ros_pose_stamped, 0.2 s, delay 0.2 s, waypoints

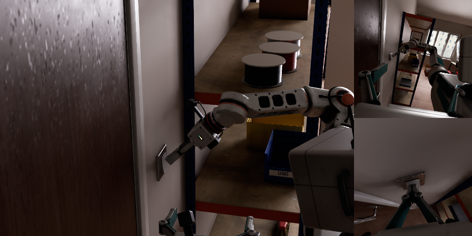R 562 -417 1263, 71 -5 -70, -7 -100 0, 0. L 335 80 1400, 4 -100 -7, -100 -4 0, 144. Camera 128 1062 2044, 25 -89 -39, -96 -26 -2
right_pose: {position: {x: 0.5621, y: -0.4165, z: 1.2625}, orientation: {x: 0.923, y: -0.030, z: 0.384, w: 0.015}}
right_gripper: {position: 0.0000}
left_pose: {position: {x: 0.3349, y: 0.0802, z: 1.4002}, orientation: {x: 0.527, y: -0.507, z: 0.492, w: 0.472}}
left_gripper: {position: 0.1440}

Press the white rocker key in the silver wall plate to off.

right_pose: {position: {x: 0.4926, y: -0.4168, z: 1.2764}, orientation: {x: 0.921, y: -0.029, z: 0.387, w: 0.015}}
right_gripper: {position: 0.0400}
left_pose: {position: {x: 0.3343, y: 0.0801, z: 1.4004}, orientation: {x: 0.527, y: -0.507, z: 0.492, w: 0.472}}
